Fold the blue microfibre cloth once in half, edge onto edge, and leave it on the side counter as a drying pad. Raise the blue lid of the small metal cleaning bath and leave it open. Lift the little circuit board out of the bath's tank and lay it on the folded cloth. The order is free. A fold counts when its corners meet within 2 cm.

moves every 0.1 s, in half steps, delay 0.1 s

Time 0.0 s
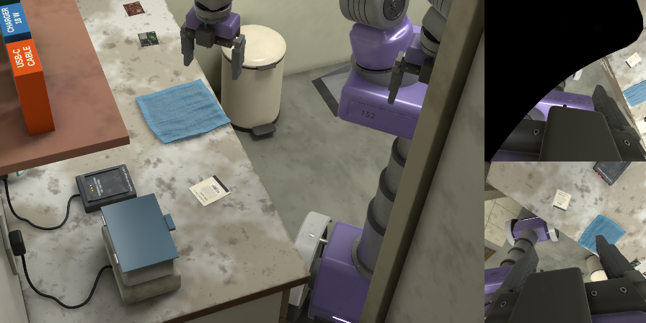C547 R497747541500600500407500537094e547657586 L588721489500600500407500537094e655655523

hold
R500504500 L500504500
R500516500e500516500 L500516500e500516500
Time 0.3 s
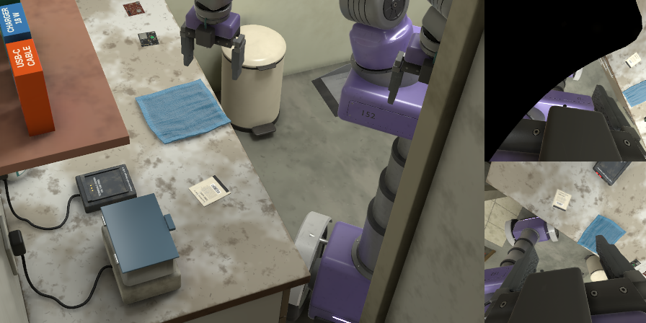C547 R496747541500600500407500537094e547657586 L588721489500600500407500537094e655655523

R500534500e500534500 L500534500e500534500
R500546500e500544500 L500546500e500544500
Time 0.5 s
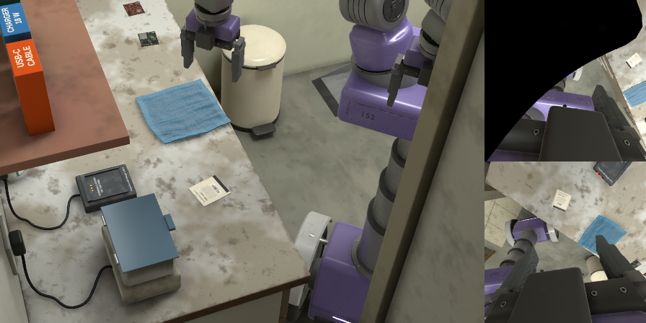C547 R497749541500600500407500537094e547658586 L588724489500600500407500537094e655656523

R500554500e496544497 L500554500e500544498
R500548500e498542498 L500548500e500542500
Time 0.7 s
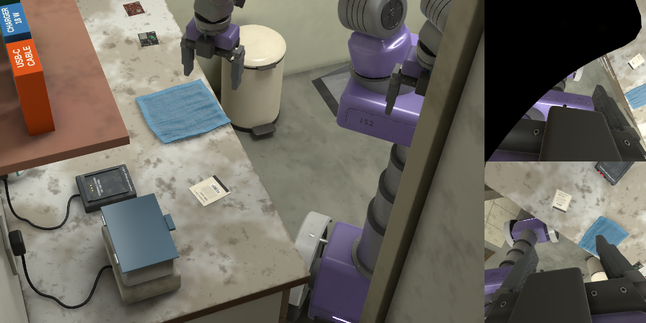C547 R496755541500600500407500537094e547663586 L588729489500600500407500537094e655661523

R500542500e500542500 L500542500e500542500
R500540500e500542500 L500540500e500542500
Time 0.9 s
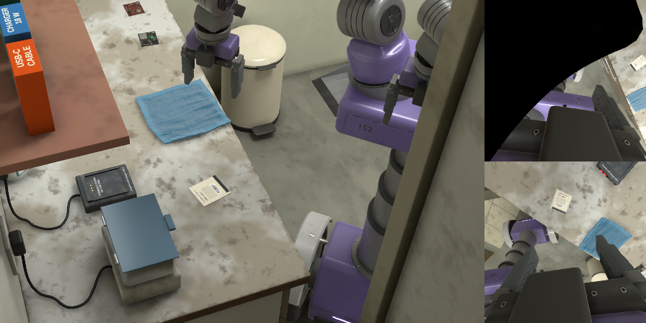C547 R497760541500600500407500537094e547668586 L588735489500600500407500537094e655665523

R500540500e500542500 L500540500e500542500
R500540498e500542500 L500540500e500542500
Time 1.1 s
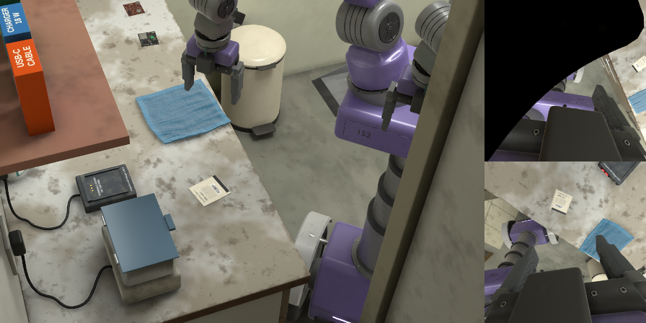C547 R497765541500600500407500537094e547672586 L589739489500600500407500537094e655670522

R500538500e502542502 L500538500e500542500
R500530502e503540505 L500530500e502542502
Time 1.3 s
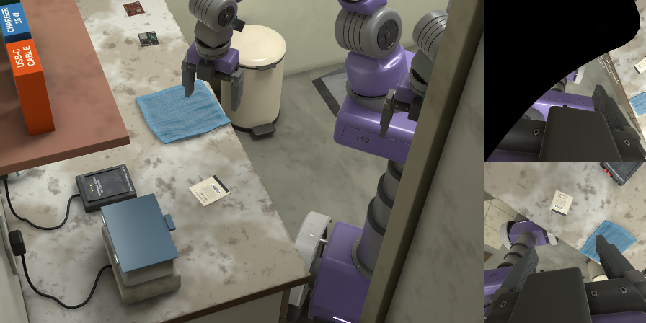C547 R497769541500600500407500537094e547677586 L588744489500600500407500537094e655674523

Re504524503 L500514500e500524502
hold
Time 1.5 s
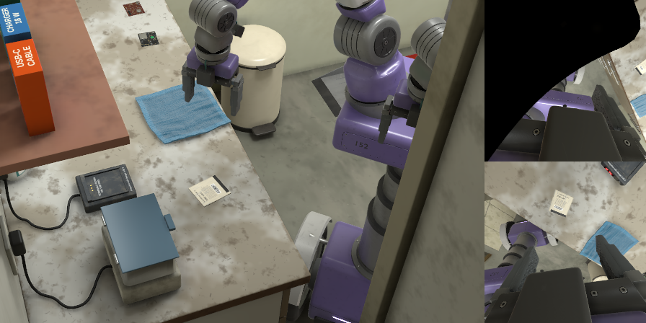C547 R497772541500600500407500537094e547681586 L588747489500600500407500537094e655679523

hold
hold
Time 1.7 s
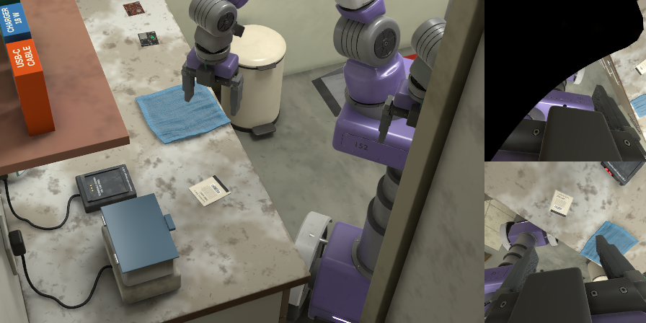C547 R496771541500600500407500537094e547682587 L588746489500600500407500537094e655680523

hold
R500502500
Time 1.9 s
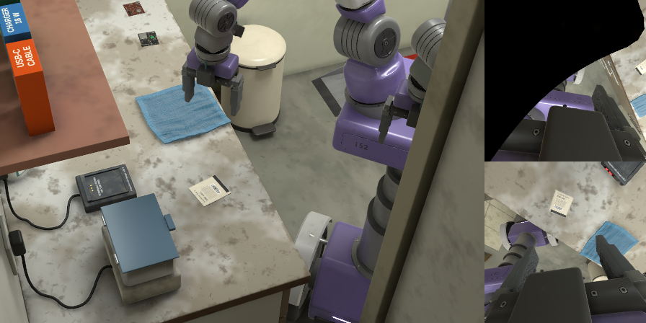C547 R497771541500600500407500537094e547682586 L588746489500600500407500537094e655680523

hold
Le507504487
Le510508480
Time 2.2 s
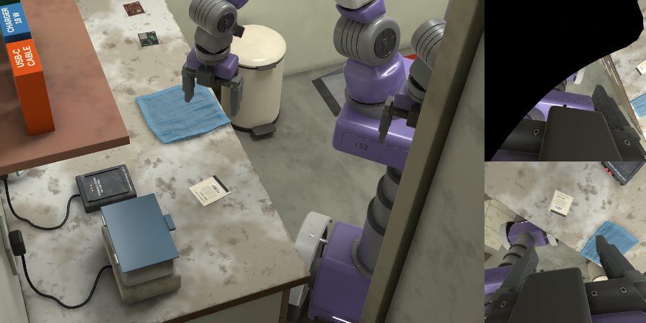C547 R497772541500600500407500537094e547682586 L588746489500600500407500537094e655680523

hold
R500500500500500500460 L498500502500500500460e507506485
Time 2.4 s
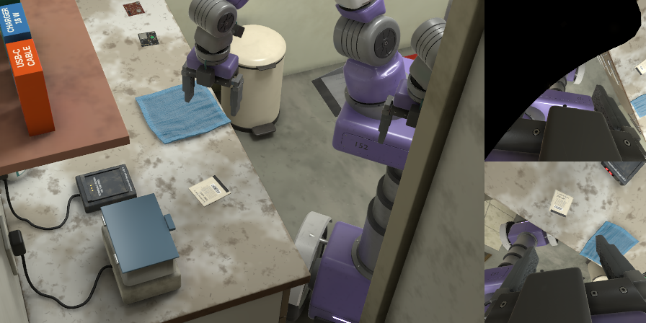C547 R497772541500600500407500537094e547682586 L589746489500600500407500537094e656680521

R498506510500496500460 L489508514502498500460e501506484
R497514524500494500460 L478522528504492501460
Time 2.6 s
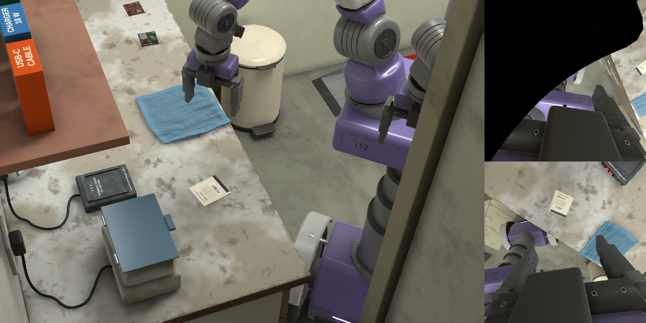C547 R497772541500600500407500537094e547682586 L588746490500600500407500537094e657681519

R496522540500490500460 L462538547506488501460
R493528554500486500460 L448548563508486500460
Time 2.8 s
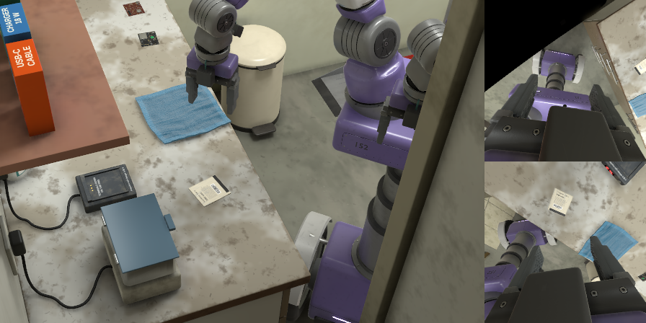C547 R496773543500600500406500535070e548682587 L586749492500600501406499535077e656682518

R492532560502482500467 L443554572508484500460
R492536562502482500500 L440556574508482502473
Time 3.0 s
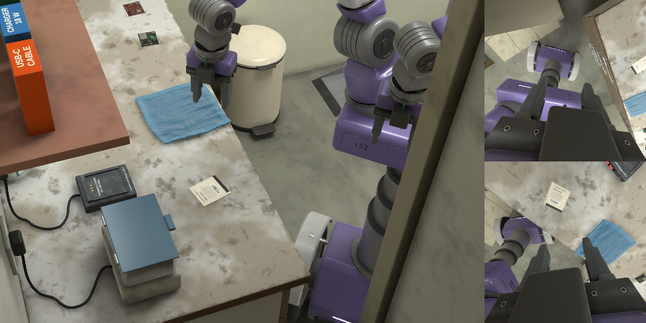C547 R496776549500600500405500530053e548682588 L581754499500600504404499530048e652682518

R494536560500482500500 L440556576510482502500
R494534562500482500500 L440556576510482502500
